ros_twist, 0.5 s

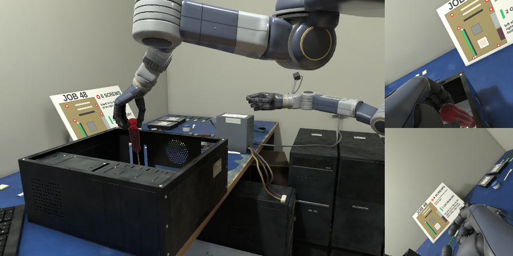R 595 -28 226, -12 99 -5, 99 12 1, 8, tips 18 31 106, 18 63 108, 7 44 74, -10 40 66, -21 39 60. L 522 473 199, 8 -9 -99, -65 -76 2, 23, tips 15 -29 124, 21 -68 125, 4 -66 125, -13 -62 121, -28 -65 109. Base. Camera -417 693 411, 88 -40 -24, -42 -91 -2

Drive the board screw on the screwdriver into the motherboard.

right_twist: {linear: {x: 0.001, y: 0.000, z: 0.000}, angular: {x: 0.00, y: 0.00, z: 0.00}}
right_gripper: {position: 0.008}
right_thumb: {thumb_x: 0.000, thumb_y: 0.000, thumb_z: 0.000}
right_index: {index_x: 0.000, index_y: 0.000, index_z: 0.000}
right_middle: {middle_x: 0.000, middle_y: 0.000, middle_z: 0.000}
right_ring: {ring_x: 0.000, ring_y: 0.000, ring_z: 0.000}
right_little: {little_x: 0.000, little_y: 0.000, little_z: 0.000}
left_twist: {linear: {x: 0.004, y: -0.005, z: 0.001}, angular: {x: -0.18, y: 0.23, z: 2.05}}
left_gripper: {position: 0.007}
left_thumb: {thumb_x: 0.000, thumb_y: 0.000, thumb_z: 0.000}
left_index: {index_x: 0.000, index_y: 0.000, index_z: 0.000}
left_middle: {middle_x: 0.000, middle_y: 0.000, middle_z: 0.000}
left_ring: {ring_x: 0.000, ring_y: 0.000, ring_z: 0.000}
left_little: {little_x: 0.000, little_y: 0.000, little_z: 0.000}
cmd_vel: {linear: {x: 0.000, y: 0.000}, angular: {z: 0.000}}
